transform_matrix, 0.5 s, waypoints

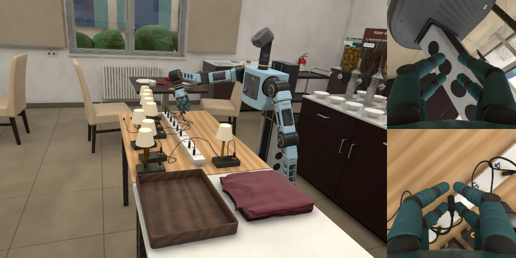R 508 -86 950, -28 25 -93, 64 77 1, 4, tips 19 -10 131, 19 10 131, -19 12 132, -19 -12 132. L -26 224 473, -10 -77 -63, 66 -53 53, 17, tips 19 17 131, 19 -17 131, -19 -16 131, -19 17 131. Base. Camera 966 1540 1465, -29 -89 -36, -96 28 7
right matrix: -0.716 0.640 -0.279 0.508 0.591 0.768 0.246 -0.086 0.372 0.012 -0.928 0.950; gripper: 0.004; thumb: 0.019 -0.010 0.131; index: 0.019 0.010 0.131; middle: -0.019 0.012 0.132; ring: -0.019 -0.012 0.132
left matrix: 0.741 0.664 -0.100 -0.026 0.367 -0.526 -0.768 0.224 -0.562 0.532 -0.633 0.473; gripper: 0.017; thumb: 0.019 0.017 0.131; index: 0.019 -0.017 0.131; middle: -0.019 -0.016 0.131; ring: -0.019 0.017 0.131
base: 0.000 0.000 0.000

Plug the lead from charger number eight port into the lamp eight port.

right matrix: -0.900 0.435 0.006 0.571 0.435 0.900 0.028 -0.111 0.006 0.028 -1.000 0.942; gripper: 0.005; middle: -0.019 -0.004 0.125; ring: -0.019 0.005 0.124
left matrix: 0.741 0.664 -0.100 -0.026 0.368 -0.526 -0.767 0.223 -0.561 0.532 -0.634 0.473; gripper: 0.018; thumb: 0.019 0.016 0.131; middle: -0.019 -0.017 0.131
